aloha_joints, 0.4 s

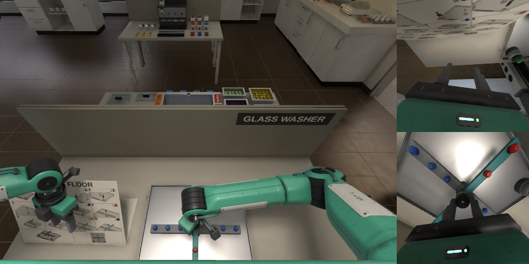R joints 48 18 -97 111 -134 87 45, 331 15 138, 0 0 -100, -79 61 0, 34. L joints 70 82 -105 126 76 -81 28, 299 429 239, -33 10 -94, -31 -95 1, 53. Torso joints 917. Base. Head 0 48. Camera 134 3 866, 67 0 -75, 0 -100 0
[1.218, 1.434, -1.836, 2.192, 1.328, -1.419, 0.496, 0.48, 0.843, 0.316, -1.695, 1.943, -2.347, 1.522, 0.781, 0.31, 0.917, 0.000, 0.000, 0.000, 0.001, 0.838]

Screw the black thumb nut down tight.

[1.218, 1.434, -1.836, 2.192, 1.327, -1.418, 0.495, 0.48, 0.639, 0.318, -1.486, 1.942, -2.479, 1.663, 1.555, 0.00, 0.917, 0.000, 0.000, 0.000, 0.002, 0.839]
